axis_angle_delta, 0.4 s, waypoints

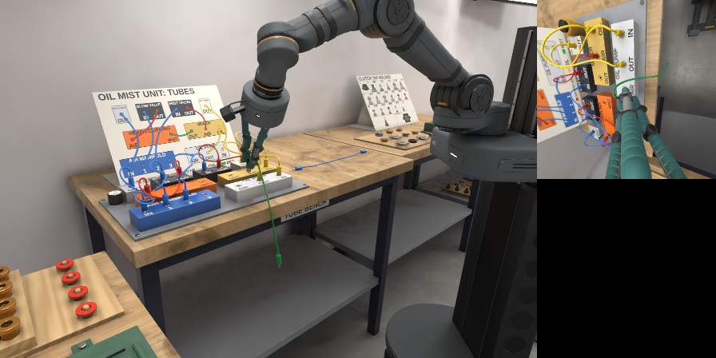R 667 157 942, 24 -43 -87, -95 8 -30, 15. Base. Camera 566 995 1184, 6 -94 -33, -100 -7 0

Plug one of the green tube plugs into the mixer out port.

position: 4.1 -8.3 0.7; rotation: -0.31 0.95 0.10 4.0; gripper: 0.8
base: 0.0 0.0 0.0
